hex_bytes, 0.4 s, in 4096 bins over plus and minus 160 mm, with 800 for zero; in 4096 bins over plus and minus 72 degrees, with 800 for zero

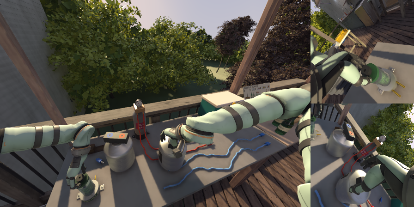R 63 394 286, 0 100 0, -55 0 83, 63, tips 12 1 104, 20 77 105, 5 77 106. L -315 513 207, 0 100 -1, 0 1 100, 34, tips 13 -16 104, 20 -63 106, 6 -62 106. Base. Camera 666, 1 53 85, 100 -1 0

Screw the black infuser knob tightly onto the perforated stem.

80A8007FD8008008003718008008008008008008008008008068147FE7FF8002E8931800800800800800800800800800800800800
